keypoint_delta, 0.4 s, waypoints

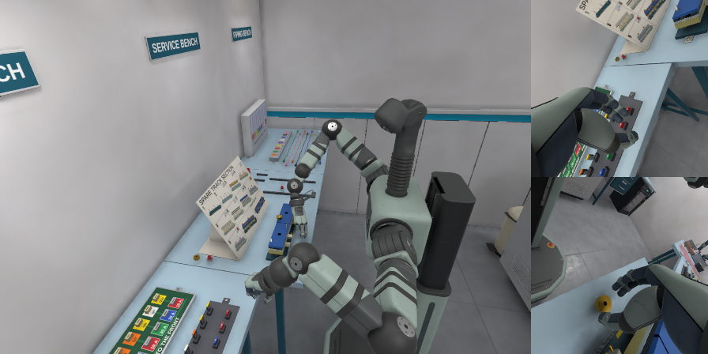R 112 810 973, 0 100 0, 9 0 -100, 36, tips 12 15 104, 20 64 105, 5 64 105, -8 34 55. L -53 690 552, 0 100 0, 76 0 -65, 24, tips 13 -21 104, 19 -57 105, 5 -57 105, -8 -34 55. Base. Camera 842, -3 48 88, 100 6 0

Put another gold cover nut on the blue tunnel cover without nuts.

R502520502499500505499500496t500500500i500500500m500500500r500500499 L500500500503500497496500503t500500500i500500500m500500499r500500500 B500500500
